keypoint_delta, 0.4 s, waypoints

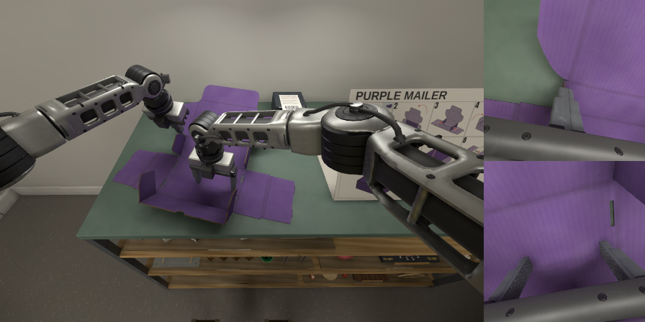R -79 491 347, 0 100 0, 97 0 -25, 100. L -204 415 507, 10 93 34, 97 -1 -25, 0. Base. Head 0 49. Camera 506, 0 75 66, 100 0 0

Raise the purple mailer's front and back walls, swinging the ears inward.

R502513500497500500505500497 L488500461498503492498503492 B500500500 E501500
